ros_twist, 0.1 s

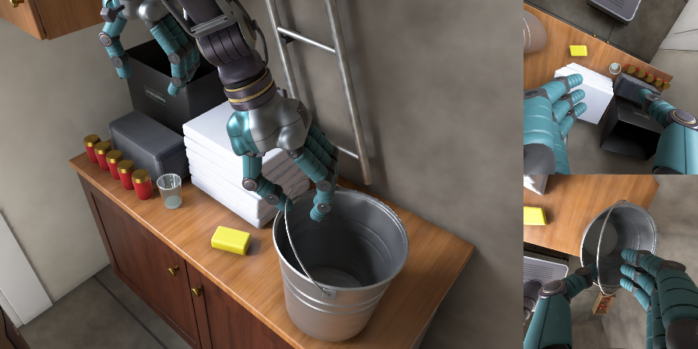R 683 -237 337, 18 -35 -92, 41 -82 40, 45, tips 0 -38 232, 37 35 234, 0 35 234, -37 35 234. L 684 210 457, 0 0 -100, -40 92 0, 118, tips 0 75 232, 37 -72 235, 0 -72 235, -37 -72 235. Camera 171 -587 934, 56 50 -66, 66 -75 0

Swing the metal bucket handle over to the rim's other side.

right_twist: {linear: {x: 0.007, y: -0.009, z: 0.007}, angular: {x: 0.04, y: 0.00, z: -0.01}}
right_gripper: {position: 0.044}
right_thumb: {thumb_x: 0.000, thumb_y: 0.000, thumb_z: 0.000}
right_index: {index_x: 0.000, index_y: 0.000, index_z: 0.000}
right_middle: {middle_x: 0.000, middle_y: 0.000, middle_z: 0.000}
right_ring: {ring_x: 0.000, ring_y: 0.000, ring_z: 0.000}
left_twist: {linear: {x: 0.000, y: -0.007, z: 0.001}, angular: {x: 0.00, y: 0.00, z: 0.00}}
left_gripper: {position: 0.119}
left_thumb: {thumb_x: 0.000, thumb_y: 0.000, thumb_z: 0.000}
left_index: {index_x: 0.000, index_y: 0.000, index_z: 0.000}
left_middle: {middle_x: 0.000, middle_y: 0.000, middle_z: 0.000}
left_ring: {ring_x: 0.000, ring_y: 0.000, ring_z: 0.000}
